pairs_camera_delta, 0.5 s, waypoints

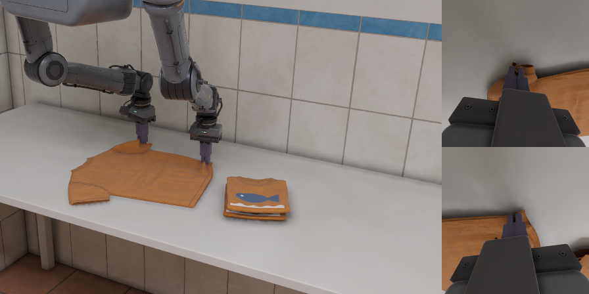R -50 40 1848, -3 91 41, 97 12 -21, 3. L -274 -29 1954, -2 91 41, 73 30 -61, 4. Base. Camera 1552, 4 -93 -37

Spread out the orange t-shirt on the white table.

R: position x=-3 y=-9 z=-21 rotation rx=+5.1 ry=+1.0 rz=-0.8 grip=-3 | L: position x=-7 y=-21 z=-45 rotation rx=+5.6 ry=-6.9 rz=-4.5 grip=-1 | base forward=+0 left=+0 turn_left=+0.0
